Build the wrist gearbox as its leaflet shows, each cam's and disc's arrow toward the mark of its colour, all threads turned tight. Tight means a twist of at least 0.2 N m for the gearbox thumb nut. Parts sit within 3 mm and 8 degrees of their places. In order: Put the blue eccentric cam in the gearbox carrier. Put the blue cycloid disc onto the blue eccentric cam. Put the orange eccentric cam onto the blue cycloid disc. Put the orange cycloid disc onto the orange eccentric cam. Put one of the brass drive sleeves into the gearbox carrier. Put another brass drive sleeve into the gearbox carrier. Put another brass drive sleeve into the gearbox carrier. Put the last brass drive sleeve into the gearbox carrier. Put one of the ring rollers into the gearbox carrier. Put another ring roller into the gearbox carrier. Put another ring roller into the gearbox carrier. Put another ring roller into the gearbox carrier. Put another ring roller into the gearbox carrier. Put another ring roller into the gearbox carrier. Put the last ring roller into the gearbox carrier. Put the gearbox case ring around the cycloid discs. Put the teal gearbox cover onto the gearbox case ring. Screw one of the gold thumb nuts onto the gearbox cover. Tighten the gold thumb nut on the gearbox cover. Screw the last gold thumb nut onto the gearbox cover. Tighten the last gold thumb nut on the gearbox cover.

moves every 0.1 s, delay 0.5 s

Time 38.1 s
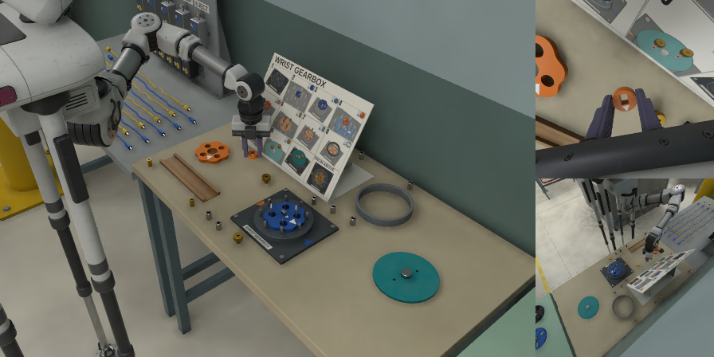C538 R485737577500600501599500488030e410656623

R512492462500519500500
R512492462500519500500
R512493462499519500500
R512493461500520500500
R513493462500520500500
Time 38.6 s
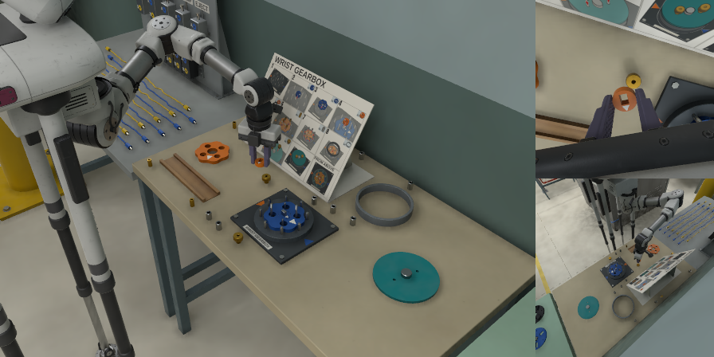C538 R492732556500600501588501452030e425657617

R513493462500520499500
R513494462499519499500
R512495462499519500500
R512497463500519500500
R511502465500517500500
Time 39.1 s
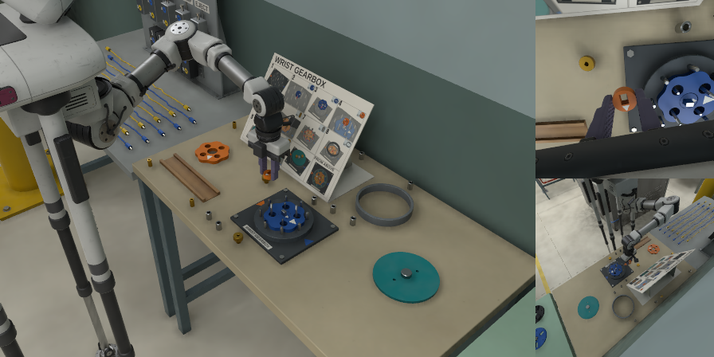C538 R499728537499600501566501425030e440658607

R510506470500517499500
R506506482500531500500
R503503494500547500500
R501500500499557500500
R500499501499560500500
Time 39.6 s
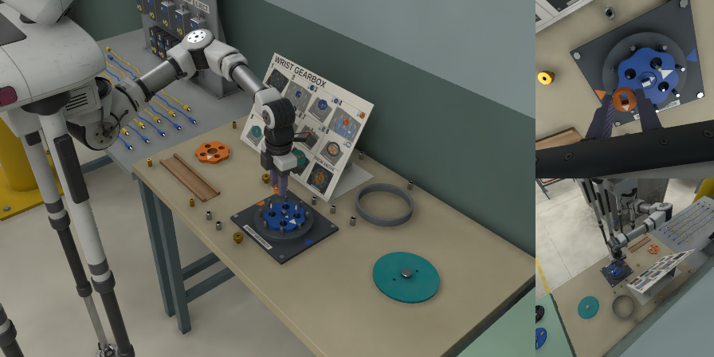C538 R504727520500600500542501409030e453659594

R500500500500560500500
R500502500500556500500
R500511500500537500500
R500519501
R500516500
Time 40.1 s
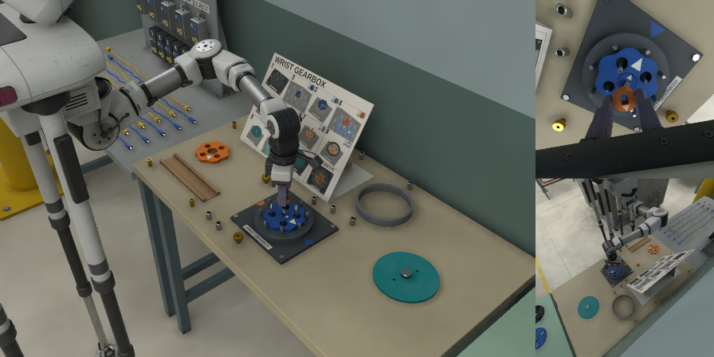C538 R506729516500600500465500406030e456665592

R500507500500500500500
R500500500
hold
hold
R500504500
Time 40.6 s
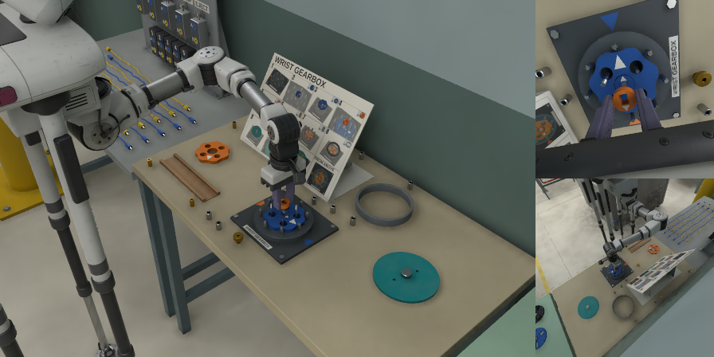C538 R506734516500600500422500437030e457670592

R499507500500499500500
R499509500
R499509500
R500510499
R500509500
R500505500
